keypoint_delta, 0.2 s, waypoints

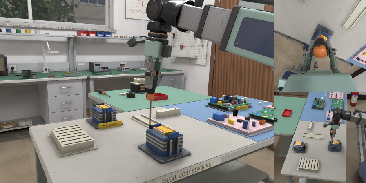R 49 111 730, -10 99 5, 48 0 88, 32. Base. Camera 343, 0 19 98, 100 -2 0

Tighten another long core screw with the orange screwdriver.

R494504495519500547505500473 B500501500
